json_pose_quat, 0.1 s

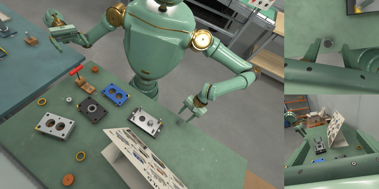R 392 -309 338, 53 84 -7, 84 -52 12, 110. L 398 303 96, 26 -18 -95, -56 -83 0, 50. Base. Camera 823 84 798, -56 -5 -83, -31 94 14
{"right": {"position": [0.392, -0.309, 0.338], "rotation": [0.293, -0.617, -0.392, -0.616], "gripper": 0.110}, "left": {"position": [0.398, 0.303, 0.096], "rotation": [0.049, 0.944, -0.290, 0.152], "gripper": 0.050}, "base": [0.000, 0.000, 0.000]}

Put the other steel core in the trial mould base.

{"left": {"position": [0.391, 0.315, 0.084], "rotation": [0.036, 0.952, -0.279, 0.121]}}
